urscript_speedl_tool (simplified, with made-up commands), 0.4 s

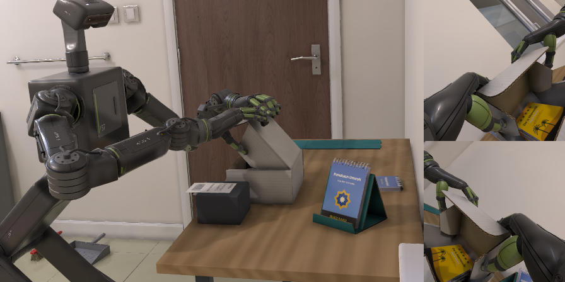R 79 361 1540, 72 63 30, 55 -77 31, 77, tips 13 3 126, 21 101 126, 4 90 126, -12 94 121, -28 95 107. L 125 362 1684, 46 64 -61, -32 76 56, 72, tips 13 -6 125, 21 -100 126, 4 -87 125, -12 -91 121, -28 -93 108. Base. Camera 539, -2 23 97, 100 7 0

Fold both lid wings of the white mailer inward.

right: speedl(in_tool([0.027, -0.054, 0.007, -0.14, -0.07, -0.11]), a=5)
right: rq_move(84)
right: set_thumb([0.000, 0.006, -0.001])
right: set_index([0.000, -0.012, 0.001])
right: set_middle([0.000, -0.009, -0.002])
right: set_ring([0.000, -0.005, 0.000])
right: set_little([0.000, -0.005, 0.002])
left: speedl(in_tool([0.027, 0.055, 0.007, 0.15, -0.06, 0.12]), a=5)
left: rq_move(83)
left: set_thumb([0.000, -0.005, -0.001])
left: set_index([0.000, 0.004, 0.000])
left: set_middle([0.000, 0.006, 0.000])
left: set_ring([0.000, 0.003, 0.000])
left: set_little([0.000, 0.007, 0.004])
set_base([0.000, 0.000, 0.000])
